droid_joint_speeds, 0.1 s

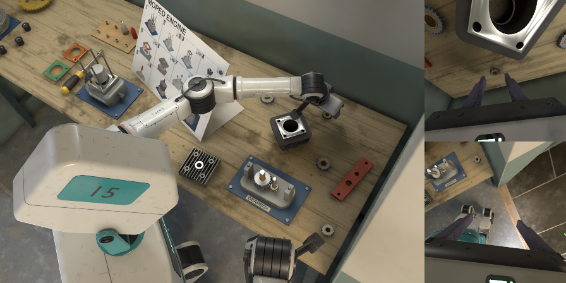R joints -23 134 62 115 -42 95 -121, 311 -205 291, 0 0 -100, 0 -100 0, 128. L joints 86 20 -85 44 -115 73 -129, 732 275 47, 39 18 -90, -41 91 0, 55. Torso joints 276. Base. Camera 231 -358 1202, 9 50 -86, 93 -35 -11

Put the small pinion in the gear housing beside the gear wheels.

[0.00, 0.00, 0.00, 0.00, 0.00, 0.00, 0.00, 0.00, -0.12, 0.01, -0.04, 0.03, -0.04, -0.12, 0.07, 0.57, 0.000, 0.000, 0.000, 0.00]
